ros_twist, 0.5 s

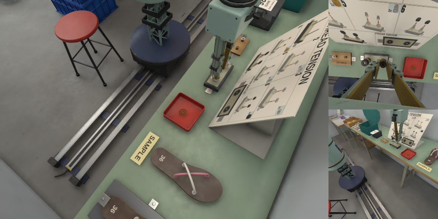R 671 -515 864, 0 0 -100, -6 -100 0, 26. Camera 792 -947 1381, -31 34 -89, 82 56 -7

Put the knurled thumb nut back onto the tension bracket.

twist: {linear: {x: 0.000, y: -0.001, z: 0.000}, angular: {x: 0.00, y: 0.00, z: -0.73}}
gripper: {position: 0.037}
